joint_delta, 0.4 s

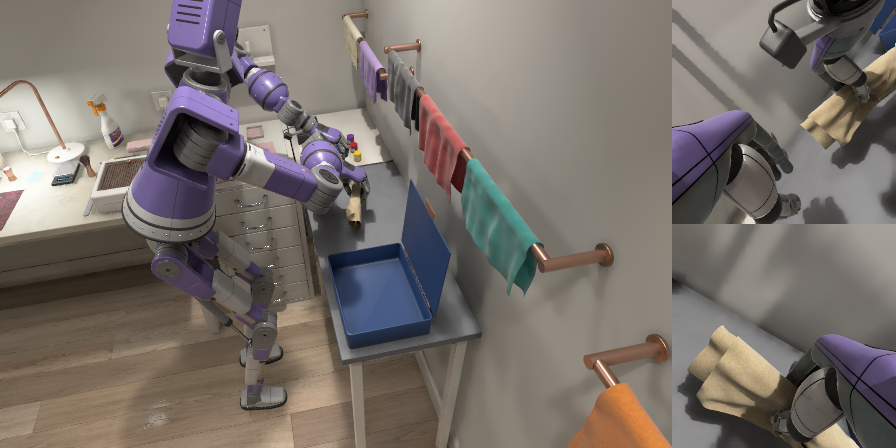R joints 75 1 -94 87 15 -98 101, 439 88 801, 3 -10 -99, 97 -24 5, 5, tips 15 36 123, 20 56 124, 4 58 125, -13 62 121. L joints 42 80 -63 125 -4 -28 69, 406 261 842, 26 -1 -97, -88 42 -24, 23, tips 15 -28 124, 21 -66 125, 4 -66 125, -13 -67 122. Torso joints 459. Base. Camera 232 -1137 1757, 8 75 -65, 99 -16 -6

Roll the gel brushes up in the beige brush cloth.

R530536511579524454494495t500504499i500498500m500499500r500500501 L500500500500500500500501t500501500i500500500m500500500r500500500 B500500500
